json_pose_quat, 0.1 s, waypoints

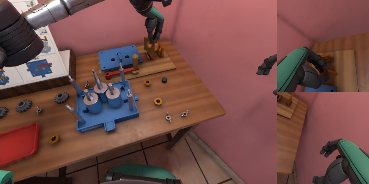R 414 -342 991, 0 1 -100, 100 4 0, 59, tips 15 10 125, 24 84 126, 6 84 126, -10 41 66, -22 39 60. L 636 5 967, -10 5 -99, -80 59 11, 3, tips 15 -37 124, 23 -55 125, 6 -55 125, -10 -42 56, -22 -41 51. Base. Head 6 46. Camera 141 9 1266, 58 8 -81, 11 -99 -2
{"right": {"position": [0.414, -0.342, 0.991], "rotation": [0.001, -0.693, -0.721, -0.004], "gripper": 0.059, "thumb": [0.015, 0.010, 0.125], "index": [0.024, 0.084, 0.126], "middle": [0.006, 0.084, 0.126], "ring": [-0.010, 0.041, 0.066], "little": [-0.022, 0.039, 0.060]}, "left": {"position": [0.636, 0.005, 0.967], "rotation": [0.033, 0.449, -0.892, -0.043], "gripper": 0.003, "thumb": [0.015, -0.037, 0.124], "index": [0.023, -0.055, 0.125], "middle": [0.006, -0.055, 0.125], "ring": [-0.010, -0.042, 0.056], "little": [-0.022, -0.041, 0.051]}, "base": [0.000, 0.000, 0.000], "head": [0.111, 0.804]}

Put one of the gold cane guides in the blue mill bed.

{"right": {"position": [0.414, -0.341, 0.991], "rotation": [0.002, -0.692, -0.722, -0.006], "little": [-0.021, 0.039, 0.060]}, "left": {"position": [0.609, -0.001, 0.986], "rotation": [0.059, 0.574, -0.815, -0.062], "gripper": 0.000, "thumb": [0.017, -0.053, 0.118], "index": [0.022, -0.047, 0.123], "middle": [0.005, -0.048, 0.122], "little": [-0.021, -0.040, 0.052]}, "base": [0.000, -0.001, 0.000], "head": [0.118, 0.801]}
